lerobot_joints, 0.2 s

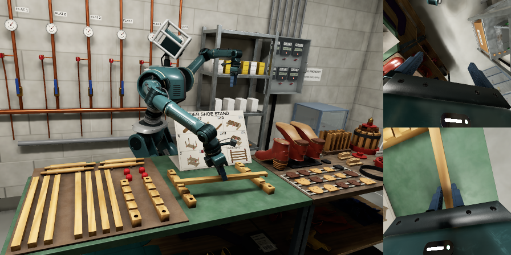R joints 91 61 -116 48 -48 59 -64, 554 -534 85, 33 26 -91, 62 -79 0, 21. L joints -18 126 34 103 126 -93 31, 390 335 363, 0 0 -100, 0 100 0, 110. Torso joints 394. Base. Camera 738 -1516 578, -31 91 -28, 94 34 7
{"right_j1.pos": 90.8, "right_j2.pos": 61.3, "right_j3.pos": -116.0, "right_j4.pos": 48.4, "right_j5.pos": -48.4, "right_j6.pos": 58.7, "right_j7.pos": -64.2, "right_grip.pos": 19, "left_j1.pos": -17.9, "left_j2.pos": 126.0, "left_j3.pos": 34.3, "left_j4.pos": 103.5, "left_j5.pos": 125.9, "left_j6.pos": -92.6, "left_j7.pos": 30.8, "left_grip.pos": 100, "t1.pos": 393.7, "forward.pos": 0.0, "left.pos": 0.0, "turn_left.pos": 0.0}

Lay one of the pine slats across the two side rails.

{"right_j1.pos": 85.6, "right_j2.pos": 54.5, "right_j3.pos": -113.4, "right_j4.pos": 38.9, "right_j5.pos": -45.0, "right_j6.pos": 60.8, "right_j7.pos": -70.2, "right_grip.pos": 0, "left_j1.pos": -17.8, "left_j2.pos": 125.9, "left_j3.pos": 34.3, "left_j4.pos": 103.5, "left_j5.pos": 125.9, "left_j6.pos": -92.6, "left_j7.pos": 30.8, "left_grip.pos": 100, "t1.pos": 393.8, "forward.pos": -0.1, "left.pos": 0.0, "turn_left.pos": 0.0}
